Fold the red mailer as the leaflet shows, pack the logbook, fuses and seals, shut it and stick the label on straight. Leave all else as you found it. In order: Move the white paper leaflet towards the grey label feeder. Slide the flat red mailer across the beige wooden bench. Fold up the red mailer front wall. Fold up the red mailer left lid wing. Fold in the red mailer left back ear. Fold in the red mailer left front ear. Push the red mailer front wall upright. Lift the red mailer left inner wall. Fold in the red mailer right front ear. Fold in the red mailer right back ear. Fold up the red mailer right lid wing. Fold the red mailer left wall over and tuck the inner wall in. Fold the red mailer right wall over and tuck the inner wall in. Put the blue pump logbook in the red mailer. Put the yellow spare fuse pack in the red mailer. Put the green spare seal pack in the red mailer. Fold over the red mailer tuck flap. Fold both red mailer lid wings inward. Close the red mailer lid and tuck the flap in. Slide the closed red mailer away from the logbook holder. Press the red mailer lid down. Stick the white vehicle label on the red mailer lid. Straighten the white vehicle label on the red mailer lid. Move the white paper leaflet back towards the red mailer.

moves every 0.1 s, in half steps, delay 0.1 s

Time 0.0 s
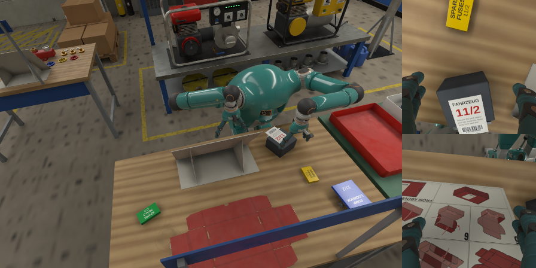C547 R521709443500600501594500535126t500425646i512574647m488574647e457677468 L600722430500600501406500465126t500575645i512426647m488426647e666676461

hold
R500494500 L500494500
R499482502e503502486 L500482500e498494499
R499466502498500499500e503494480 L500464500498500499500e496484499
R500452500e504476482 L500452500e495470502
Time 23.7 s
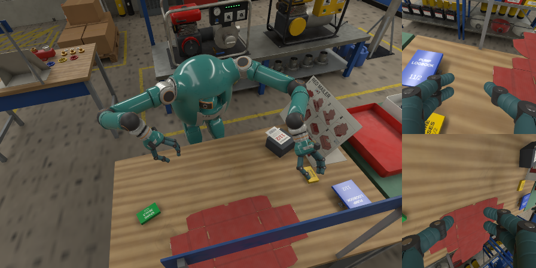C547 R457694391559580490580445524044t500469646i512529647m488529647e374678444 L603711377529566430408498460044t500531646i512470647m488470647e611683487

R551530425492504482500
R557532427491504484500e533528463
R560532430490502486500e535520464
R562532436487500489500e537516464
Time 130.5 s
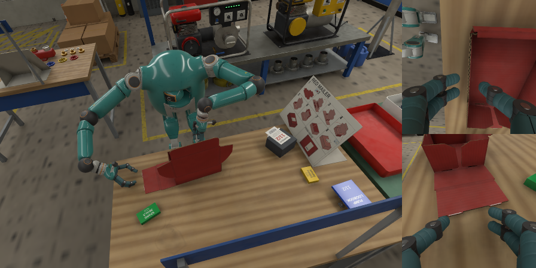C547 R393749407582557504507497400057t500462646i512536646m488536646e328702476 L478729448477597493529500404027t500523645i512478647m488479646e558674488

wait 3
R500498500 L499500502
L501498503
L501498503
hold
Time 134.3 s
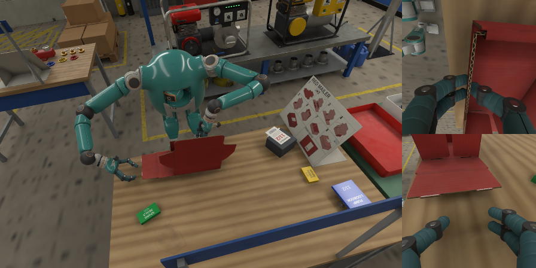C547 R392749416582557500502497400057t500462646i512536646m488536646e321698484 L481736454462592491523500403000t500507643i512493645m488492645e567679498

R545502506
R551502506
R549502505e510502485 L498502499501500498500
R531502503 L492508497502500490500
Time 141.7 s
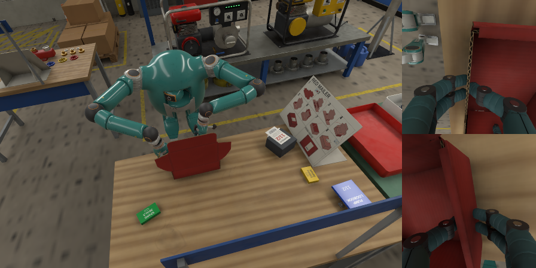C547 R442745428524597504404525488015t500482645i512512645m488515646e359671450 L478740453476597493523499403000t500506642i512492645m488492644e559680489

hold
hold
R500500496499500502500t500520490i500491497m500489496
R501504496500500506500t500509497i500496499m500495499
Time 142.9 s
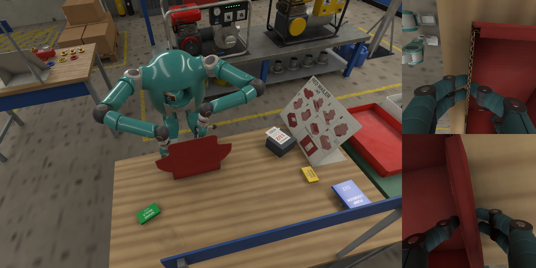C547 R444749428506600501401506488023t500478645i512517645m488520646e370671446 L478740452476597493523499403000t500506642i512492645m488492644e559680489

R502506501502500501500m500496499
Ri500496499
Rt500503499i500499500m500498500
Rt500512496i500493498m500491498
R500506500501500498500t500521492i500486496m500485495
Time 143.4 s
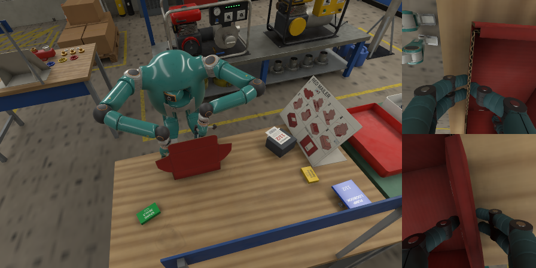C547 R444749427505600500401505488022t500479645i512517645m488520646e370671446 L479740452476597493523499403000t500506642i512492645m488492644e559680489

R497506501502500494500t500522490i500483494m500482493
R496506500503500492500i500483494m500481493
R494506498503500492500t500521490 L502520501503500499500
R494504498503500492500
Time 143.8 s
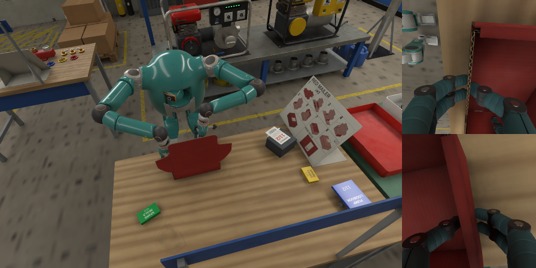C547 R443749427509600501401509488016t500483644i512514645m488517645e368671447 L479740452476597493523499403000t500506642i512492645m488492644e559680489

R494504498501500492500t500520491e481500506
R494502498501500492500e485496505
R494502498
R496502499501500496500t500519492i500487495m500486495
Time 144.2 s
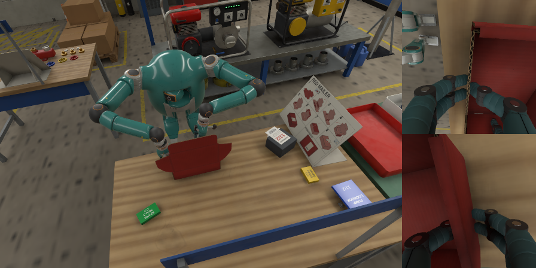C547 R442749427514599502402515488008t500487643i512510644m488513644e364671448 L479740452476597494523499403000t500506642i512492645m488492644e559680489

hold
Rm500487495
Rt500517492i500488495m500486495
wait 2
L503514503t500487494i500511495m500510496
Rt500518491i500487495m500485494 L503508503t500496498i500504499m500504499
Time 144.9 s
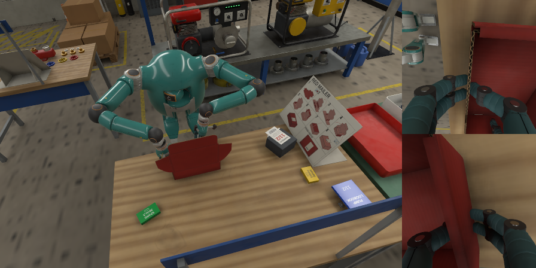C547 R442749427515599502402515488004t500488643i512508644m488511645e364671448 L479740452476597494523499403000t500506642i512492645m488492644e559680489

L503508503t500501500i500499500m500499500
Lt500502500i500498500m500498500
Lt500502500i500497500m500497500
Lt500503500i500496500m500496500
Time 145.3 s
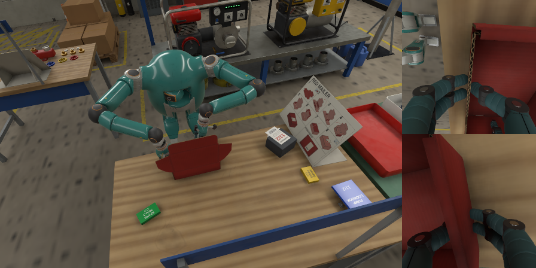C547 R442749427515599502402515488004t500488644i512508644m488511645e364671448 L479741453477597494523500403002t500509643i512490645m488490645e559680490

L500500500t500509501i500492501m500493501
Lt500510502i500492501m500493501
Li500494501m500494501
Lt500504502i500496501
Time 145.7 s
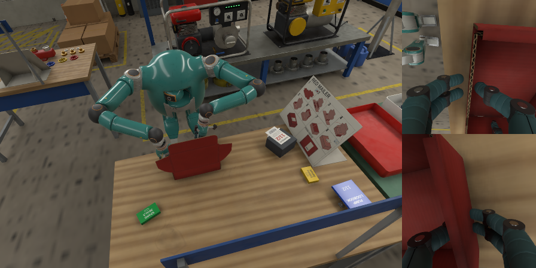C547 R442749427515599502402515488004t500488644i512508644m488511645e364671448 L479741453476597494523500403018t500518644i512483646m488483645e559680490

L500500500m500497501
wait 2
L500470500
L498442499
L489438496494508500500
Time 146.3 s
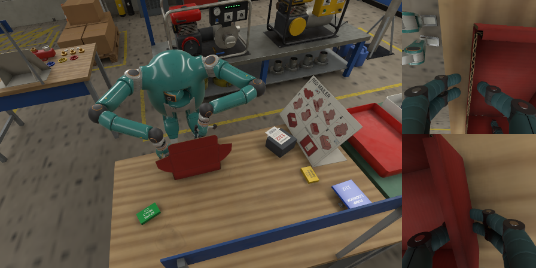C547 R442749427515599502402515488004t500488644i512508644m488511645e364671448 L479738453476597494523500403023t500521646i512480647m488480646e559679490

L475452493487520501500
L454468485473536503500
L437480479462550505500
L429488478457556507500
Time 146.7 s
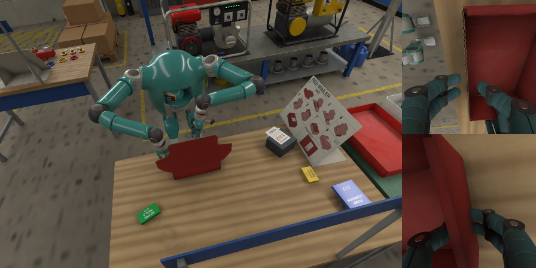C547 R442749427515599502402515488004t500488644i512508644m488511645e364671448 L474727451474596487509489401023t500521646i512480647m488480646e557674488

L430488476457558507500
L430488476457556507500e480510484
L430488476457556507500
L430488476457558507500
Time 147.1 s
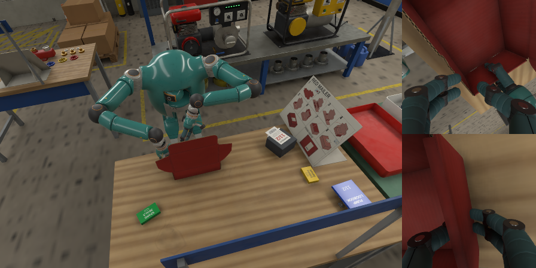C547 R442749427515599502402515488004t500488644i512508644m488511645e364671448 L458724445460587472470458414023t500521646i512480647m488480646e552677484

L431486474457558507500
L431486472455558507500
L434488476457554506500
L459494485473532503500
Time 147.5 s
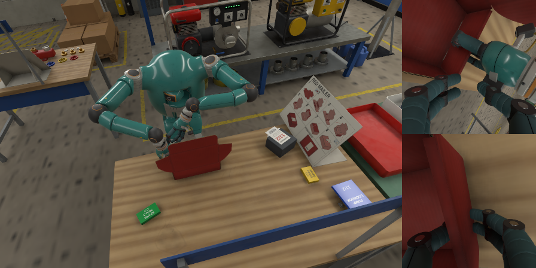C547 R442749427515599502402515488004t500488644i512508644m488511645e364671448 L442721439442574466443434451023t500521646i512480647m488480646e548681480

L485498494490512503500
hold
hold
hold
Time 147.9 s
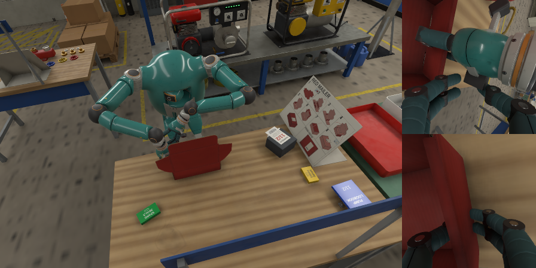C547 R442749427515599502402515488004t500488644i512508644m488511645e364671448 L437720438436569467438428468023t500521646i512480647m488480646e545683479

hold
L502502501
hold
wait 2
L493514491
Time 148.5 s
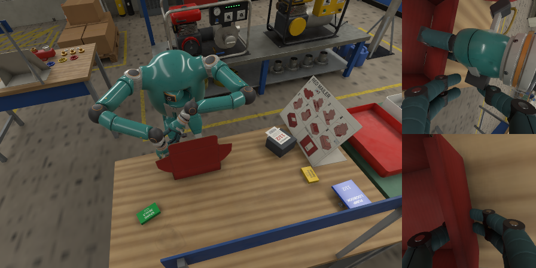C547 R442749427515599502402515488004t500488644i512508644m488511645e364671448 L437720438436569467439428468023t500521646i512480647m488480646e546683479

L487526484e484508492
L488532487
L491526490
L497518497
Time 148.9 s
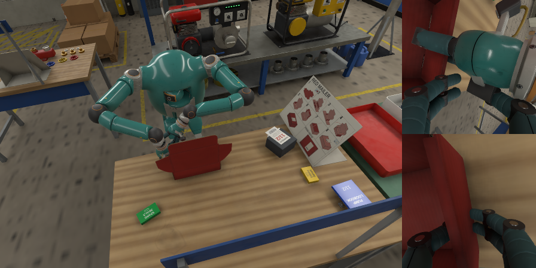C547 R442749427515599502402515488004t500488644i512508644m488511645e364671448 L435724435436569467439428468023t500521646i512480647m488480646e543684478

hold
L500502500
hold
hold
L500506500
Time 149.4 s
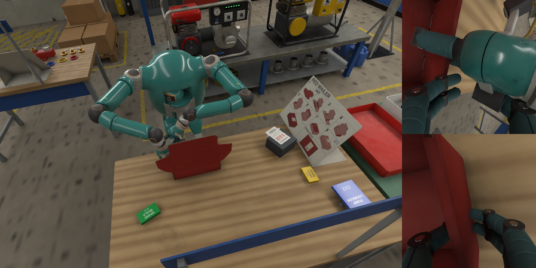C547 R442749427515599502402515488004t500488644i512508644m488511645e364671448 L435727435436569467438428468023t500521646i512480647m488480646e543686478

L500512500
L500514500
L500514500
L500518500
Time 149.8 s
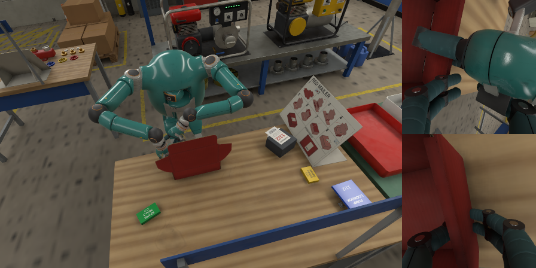C547 R442749427515599502402515488004t500488644i512508644m488511645e364671448 L435728435436569467439428468023t500521646i512481647m488481646e543687478

L500522500m500497501
L503524499i500495501m500495502
L503528499i500493502m500492503
L503532499i500490503m500489504
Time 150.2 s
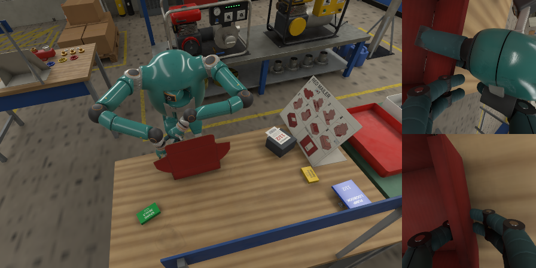C547 R442749427515599502402515489004t500488644i512508644m488511645e364671448 L435730435436569467439428469017t500521646i512486645m488487644e543688478

L503534497i500488503m500486504
L503536497i500485504m500483505
L505536498i500482504m500480505
L505538498i500480505m500477506
